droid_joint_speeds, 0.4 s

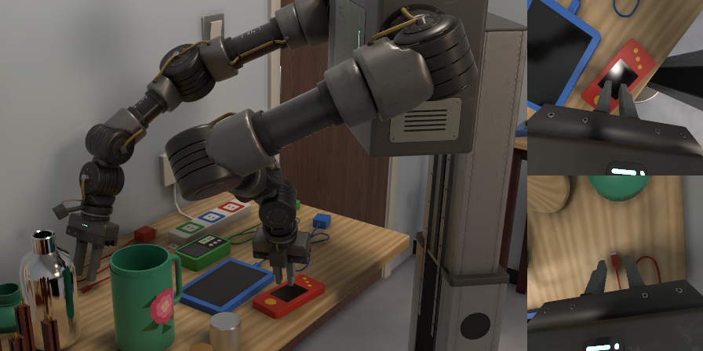R joints 68 14 -111 48 -37 4 -99, 655 -166 41, 23 25 -94, 74 -67 0, 32. L joints 66 -5 -125 106 -43 -30 79, 234 -58 58, -12 -29 -95, -93 37 0, 14. Torso joints 881. Base. Camera 445 1264 811, -12 -92 -36, -99 13 0

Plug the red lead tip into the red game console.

[-0.05, -0.02, 0.01, -0.04, 0.03, -0.03, 0.03, 0.78, -0.06, 0.00, -0.04, -0.08, 0.05, -0.01, -0.08, 0.87, 0.000, 0.000, 0.000, 0.000]
